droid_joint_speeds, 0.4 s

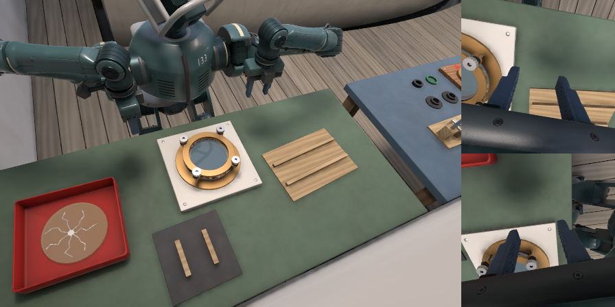R joints 156 54 -115 129 -43 94 152, 264 -200 1033, -1 -1 -100, -100 -9 1, 51. L joints 121 56 -74 128 -49 109 -102, 262 200 1038, -1 0 -100, 7 100 0, 50. Torso joints 259. Base. Camera 787 -193 1652, -45 30 -84, 39 91 11

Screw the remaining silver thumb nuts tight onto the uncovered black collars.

done
